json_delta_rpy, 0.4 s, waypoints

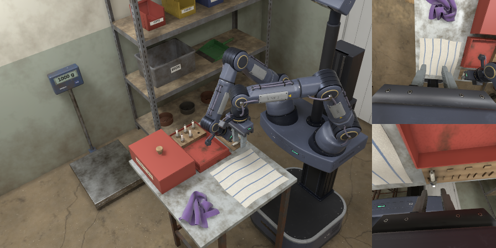R 344 -192 68, -66 -1 -75, 1 -100 1, 30. L 514 38 309, 0 0 -100, 0 -100 0, 36. Base. Camera 1198 813 1301, -38 -66 -65, -82 57 -9

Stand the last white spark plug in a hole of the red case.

{"right": {"position": {"x": -0.5, "y": 0.6, "z": -43.7}, "rotation": {"roll": 0.7, "pitch": 4.0, "yaw": -0.1}}, "left": {"position": {"x": 0.0, "y": -0.4, "z": 0.0}}, "base": {"forward": 0.1, "left": 0.1, "turn_left": 0.0}}
